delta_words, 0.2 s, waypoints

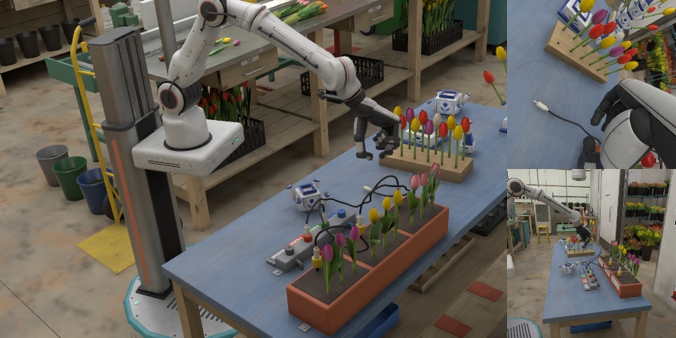R 273 847 1562, -3 92 -39, 88 20 42, 12, tips 24 43 155, 25 90 156, 9 62 105, -14 57 94, -30 55 85. Base. Camera 997, -5 47 88, 99 11 0

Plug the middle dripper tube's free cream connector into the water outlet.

R left 2 down 15 away 16 tipaway 11 ccw 1 tipleft 2 close 1t500500500i500501500m500500500r500500500l501500500 B500500500
